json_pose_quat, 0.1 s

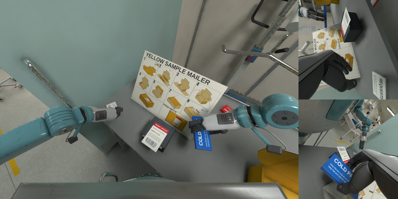R 296 -204 1023, 15 6 -99, 11 99 7, 53, tips 15 13 124, 21 81 126, 4 82 125. L 413 176 984, 70 9 -70, -7 100 6, 26, tips 15 -26 124, 21 -67 125, 4 -67 125. Base. Head 0 52. Camera 116 1 1452, 61 0 -79, 0 -100 0
{"right": {"position": [0.296, -0.204, 1.023], "rotation": [0.074, 0.058, 0.995, 0.033], "gripper": 0.053, "thumb": [0.015, 0.013, 0.124], "index": [0.021, 0.081, 0.126], "middle": [0.004, 0.082, 0.125]}, "left": {"position": [0.413, 0.176, 0.984], "rotation": [0.382, -0.019, 0.923, 0.043], "gripper": 0.026, "thumb": [0.015, -0.026, 0.124], "index": [0.021, -0.067, 0.125], "middle": [0.004, -0.067, 0.125]}, "base": [0.000, 0.000, 0.000], "head": [-0.001, 0.909]}

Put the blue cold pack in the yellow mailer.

{"right": {"position": [0.295, -0.204, 1.024], "rotation": [0.074, 0.058, 0.995, 0.034], "gripper": 0.038, "thumb": [0.016, 0.026, 0.123], "index": [0.021, 0.072, 0.125], "middle": [0.004, 0.077, 0.124]}, "left": {"position": [0.413, 0.175, 0.984], "rotation": [0.383, -0.019, 0.923, 0.043], "index": [0.021, -0.066, 0.125], "middle": [0.005, -0.066, 0.125]}, "base": [-0.032, -0.030, -0.103]}
